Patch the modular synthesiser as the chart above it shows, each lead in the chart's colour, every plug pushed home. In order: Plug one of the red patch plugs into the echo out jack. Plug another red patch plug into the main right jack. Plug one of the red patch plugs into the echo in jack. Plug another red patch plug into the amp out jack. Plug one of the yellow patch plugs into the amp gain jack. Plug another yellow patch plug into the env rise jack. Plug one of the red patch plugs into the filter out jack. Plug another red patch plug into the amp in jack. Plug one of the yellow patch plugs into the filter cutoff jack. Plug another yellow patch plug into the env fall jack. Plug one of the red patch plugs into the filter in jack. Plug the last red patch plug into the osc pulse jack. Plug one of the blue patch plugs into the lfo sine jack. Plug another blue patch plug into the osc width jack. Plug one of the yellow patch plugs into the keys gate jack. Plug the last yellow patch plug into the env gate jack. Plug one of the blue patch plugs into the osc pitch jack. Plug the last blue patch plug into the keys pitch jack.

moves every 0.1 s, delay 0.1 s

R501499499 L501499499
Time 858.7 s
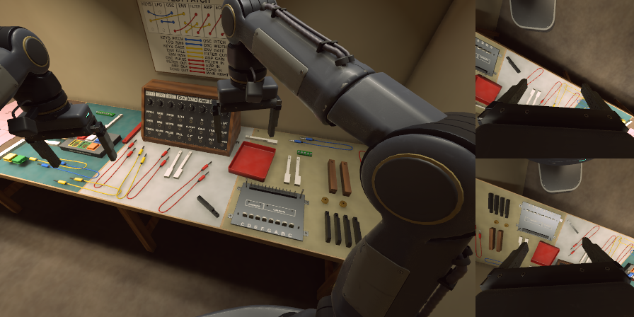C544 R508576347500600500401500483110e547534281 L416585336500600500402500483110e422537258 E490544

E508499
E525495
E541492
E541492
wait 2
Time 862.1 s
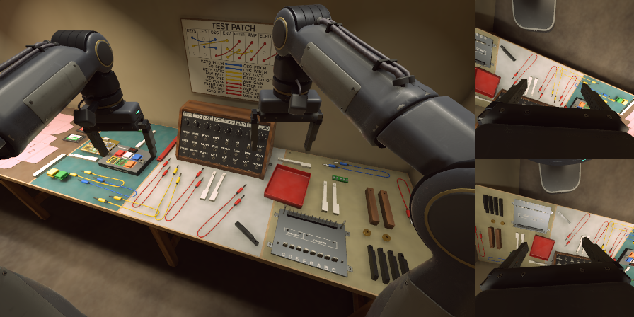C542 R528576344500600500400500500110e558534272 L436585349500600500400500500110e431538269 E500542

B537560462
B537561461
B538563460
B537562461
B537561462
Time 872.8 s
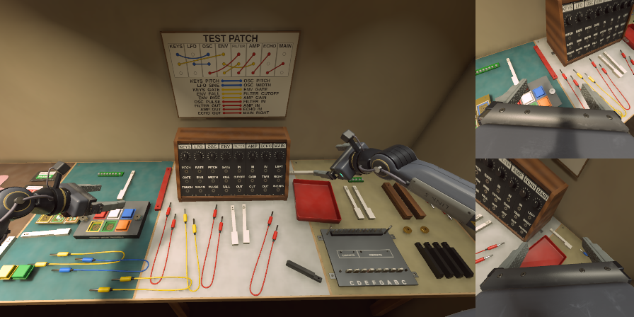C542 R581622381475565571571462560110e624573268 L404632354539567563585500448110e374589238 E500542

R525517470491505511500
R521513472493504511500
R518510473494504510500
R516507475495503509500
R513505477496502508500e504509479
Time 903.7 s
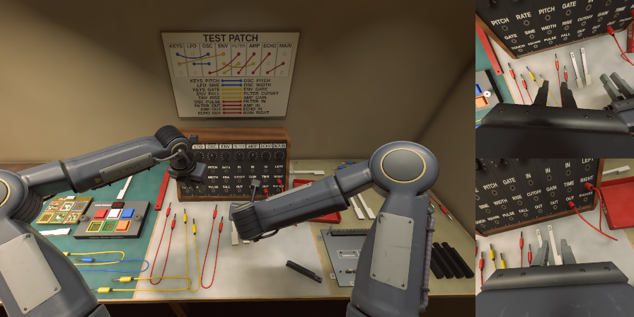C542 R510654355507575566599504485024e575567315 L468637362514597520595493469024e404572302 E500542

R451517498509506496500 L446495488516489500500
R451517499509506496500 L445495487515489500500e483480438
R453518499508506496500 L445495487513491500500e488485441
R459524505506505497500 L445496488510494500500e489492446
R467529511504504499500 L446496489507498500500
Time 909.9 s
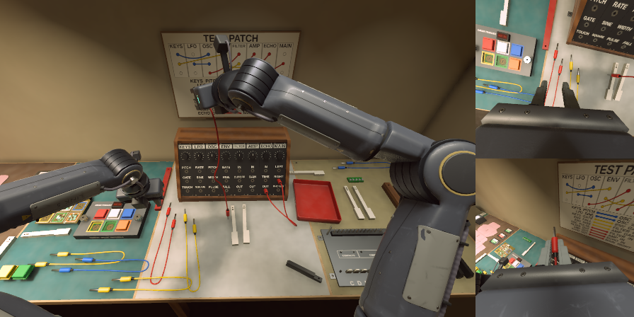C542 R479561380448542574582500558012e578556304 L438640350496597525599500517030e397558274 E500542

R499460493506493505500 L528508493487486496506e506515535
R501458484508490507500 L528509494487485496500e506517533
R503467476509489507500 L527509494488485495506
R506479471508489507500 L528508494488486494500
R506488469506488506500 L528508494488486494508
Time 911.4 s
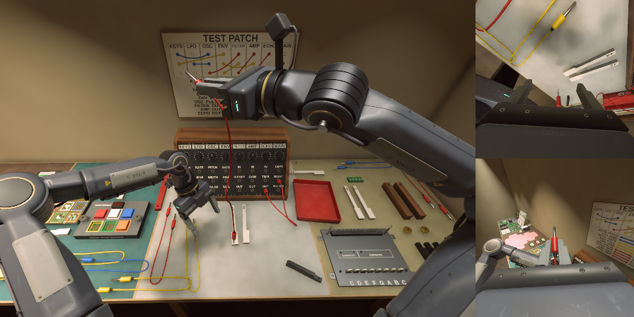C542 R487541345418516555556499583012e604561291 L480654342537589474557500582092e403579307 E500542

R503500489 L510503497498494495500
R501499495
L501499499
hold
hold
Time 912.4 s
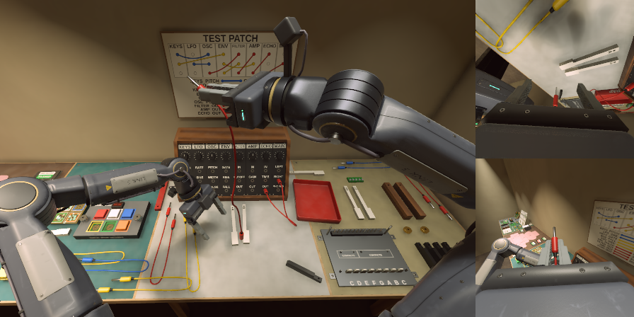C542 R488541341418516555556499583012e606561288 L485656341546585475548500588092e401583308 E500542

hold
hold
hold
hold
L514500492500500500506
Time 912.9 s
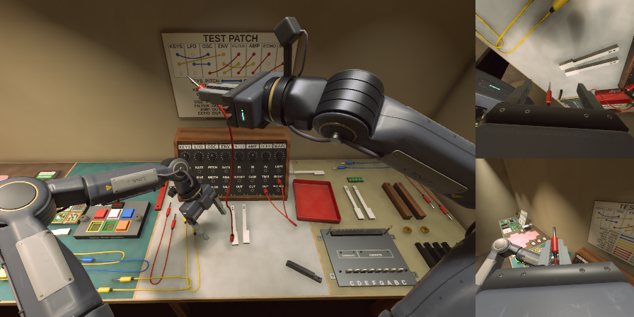C542 R488541341418516555556499583012e606561288 L485656341546585475548500588092e401583308 E500542

L528500484500500500512
L536500479
L535500479500500500486
L524500485
L513499491500500500464
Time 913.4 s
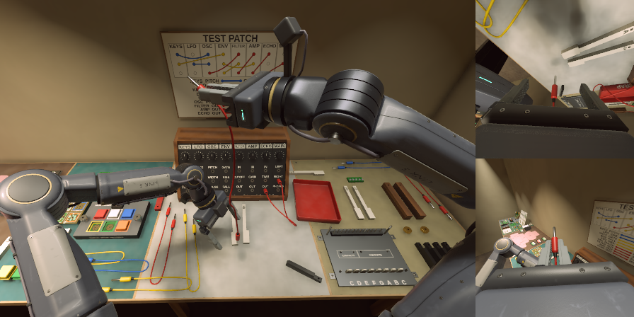C542 R488541341418516555556499583012e606561288 L498656334546585474548500588104e407581312 E500542

L505499496
L503499498500500500469
L503500498
L503499498500500500487
L502499497
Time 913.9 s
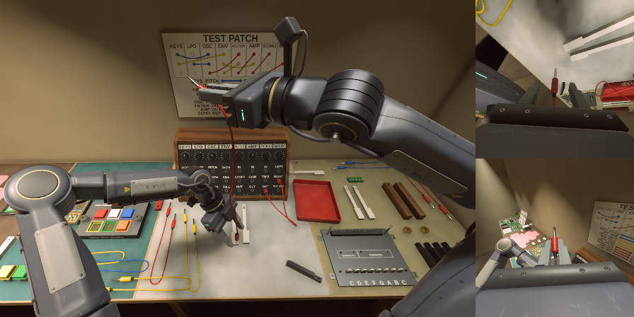C542 R488541341418516555556499583012e606561288 L502656332546585474548500588058e410580313 E500542

L502499497500500499488
L503500497
L503500498500500500491
L503499497
L503499497500500500495
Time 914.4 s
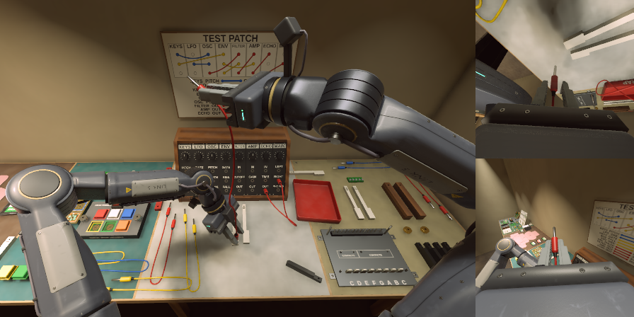C542 R488541341418516555556499583012e606561288 L504656331547585474548500588026e410580314 E500542

L504499496
L505500496500500500495
L506500496
L506499496
hold
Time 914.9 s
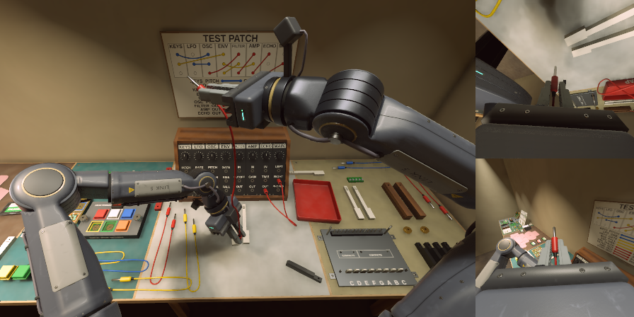C542 R488541341418516555556499583012e606561288 L506656330546585474548500588016e412580314 E500542

hold
hold
hold
hold
L499500499
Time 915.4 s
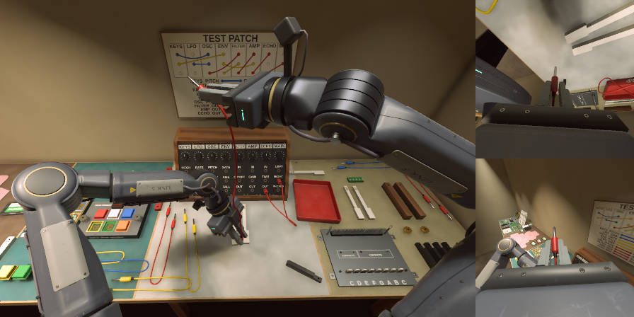C542 R488541341418516555556499583012e606561288 L507656329546585474548500588016e413580315 E500542

hold
hold
hold
hold
hold
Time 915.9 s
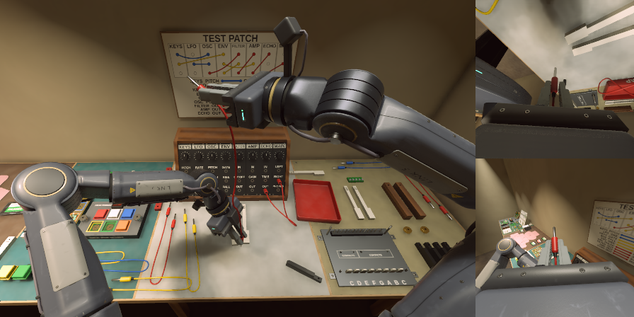C542 R488541341418516555556499583012e606561288 L507656329546585474548500588016e412580314 E500542

hold
hold
hold
hold
L499499499500500500484
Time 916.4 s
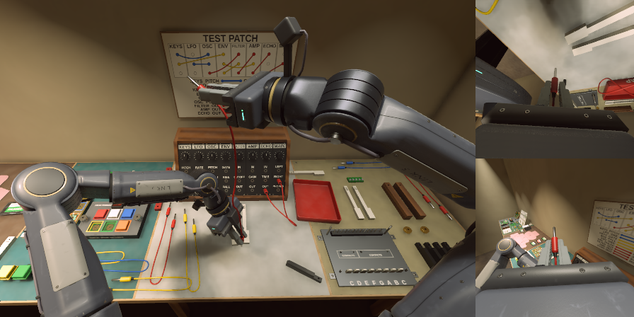C542 R488541341418516555556499583012e606561288 L507656329546585474548500588016e412580314 E500542

hold
hold
hold
hold
hold
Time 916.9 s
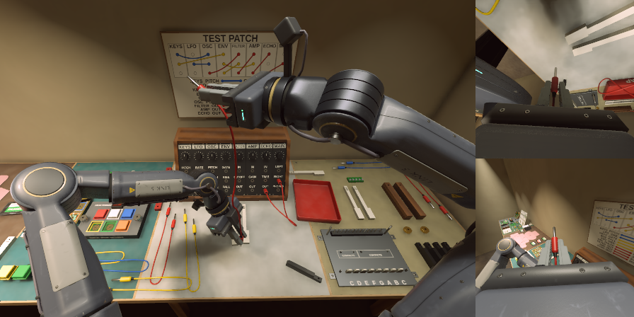C542 R488541341418516555556499583012e606561288 L507656329546585474548500588016e412580314 E500542

hold
hold
hold
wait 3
R513512501498503497500 L503498507503505504500
R527525503495507494500 L507495515505509507500
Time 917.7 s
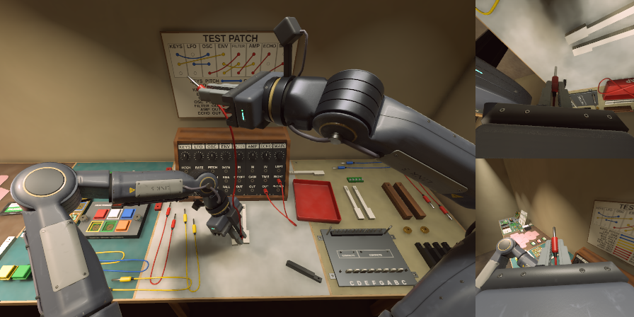C542 R488541341418516555556499583012e606561288 L507656329546585474548500588012e412580314 E500542

R539535505494510492500 L510494521507512510500
R543540506493511491500 L510494523508514511500
R545542506492512490500 L509493524509515511500
R544541506491512490500 L508494524510514511500
R543541506490512491500 L507494523510514510500
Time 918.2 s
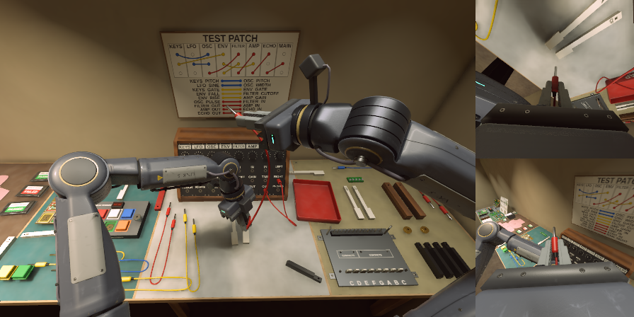C542 R507559344432533565569500573012e615566278 L511654340526594477566500575012e427577321 E500542

R543542506490512492500 L507494523511514509500
R544542507490512492500 L507494524511514508500
R543541506490511492500 L506495523512514508500e524501504
R543541506489511492500 L505495523512514508500
R543541506489512493500 L504495523513514507500
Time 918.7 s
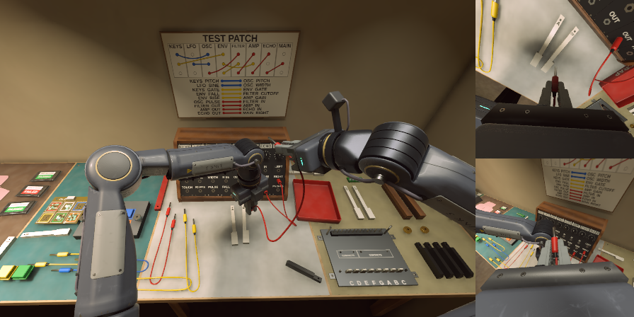C542 R531580348452554570582500557012e623572269 L514651353506599491583500556012e443576324 E500542

R543540506489512494500e505501483 L504495523513514506500
R543541506489512494500e504501485 L503496524513514505500
R543540507489512494500 L503495524513514505500
R543540507489512495500 L502496524514514504500
R542539506489511496500 L502496524514515503500
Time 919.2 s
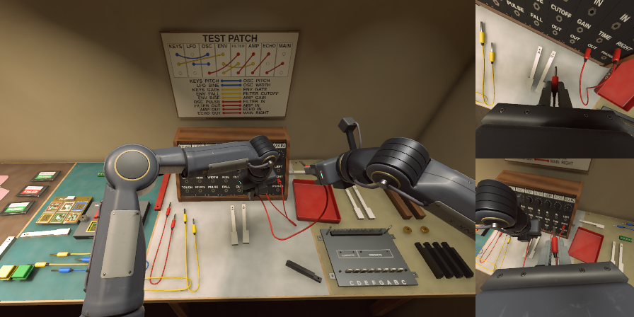C542 R554603352474572565593500538012e626574261 L517649366495599514595500532012e451575324 E500542

R541538505489511496500 L502496524514515503500
R535533505490510497500 L501499523514514502500
R529527504492508498500 L500506520514513501500
R515514502495505499500 L499524507510510500500
R504504499 L500540494506506500500
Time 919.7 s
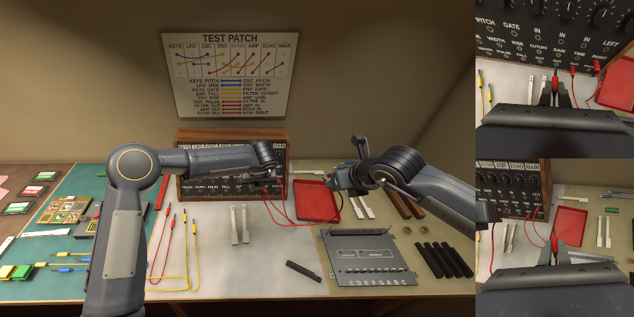C542 R574621355488584554598500521012e627576260 L518649378497592539600500507012e451574323 E500542

R499499499500500499500 L500544495
L499534504
L499518506
L499506502
hold
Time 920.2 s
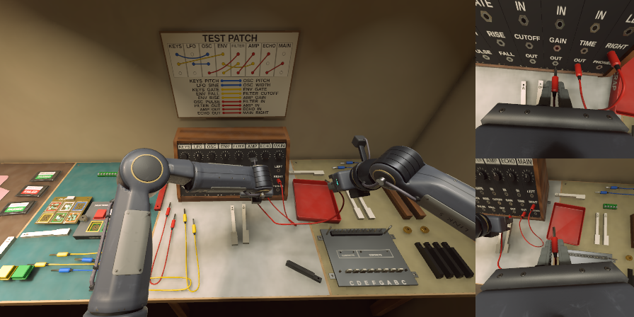C542 R575623355490585552598500519012e626575260 L518666379499590544600500502012e453580326 E500542

R499499498
hold
hold
R498499499 L498498499
R497499499
hold
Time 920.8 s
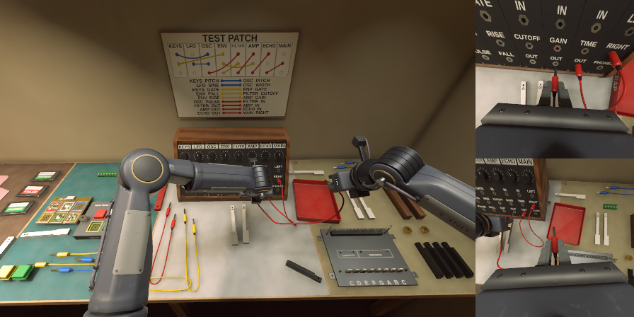C542 R575623355490585552598500519012e626575260 L518666379499590544600500502012e453581326 E500542

hold
hold
L499502503
L498505508
L498507510
L498505508
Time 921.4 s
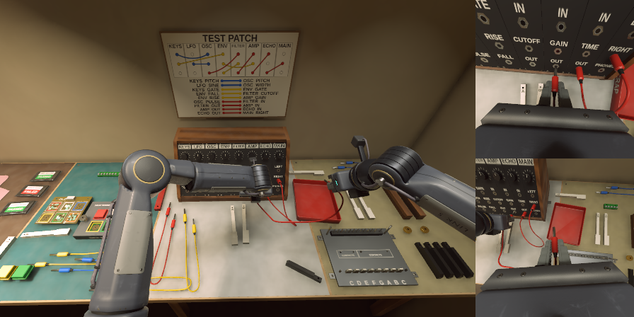C542 R575623355490585552598500519012e626575261 L518668382499590544600500502012e453582327 E500542

L498502505
hold
hold
hold
L499503507
L499507514
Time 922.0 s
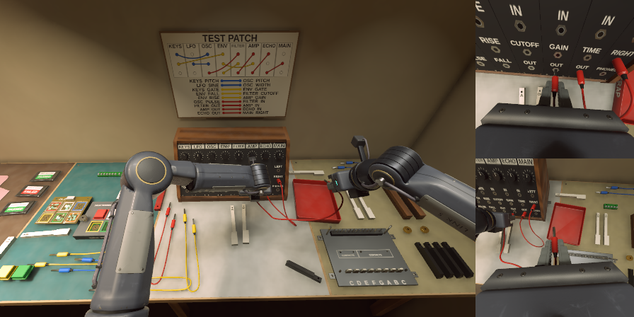C542 R575623355490585552598500519012e626575261 L518669384500590544600500501012e453584328 E500542

L498509517
L498509517
L498507513
L498505509
L498503505
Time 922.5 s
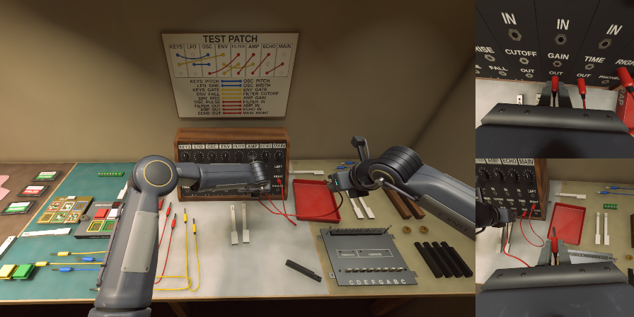C542 R575622356490584553598500519012e626575262 L518672389499590543600500502012e455588331 E500542

L498500501
L498500500
hold
hold
L498500501501500500512
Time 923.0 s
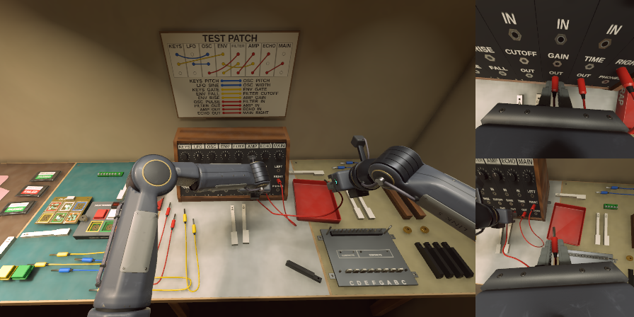C542 R575623355490585552598500519012e626575261 L518672388499590543600500502012e455587329 E500542

hold
hold
hold
R497499500 L500497498
R488502506499502500500 L499485491
